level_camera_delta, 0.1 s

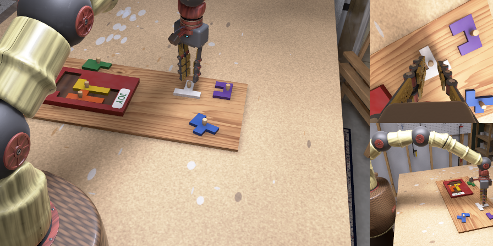R 65 792 1287, 5 100 8, 82 1 -57, 26. Base. Camera 864, 4 61 79, 100 -6 0

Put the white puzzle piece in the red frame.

R498503500500500500500 B500500500
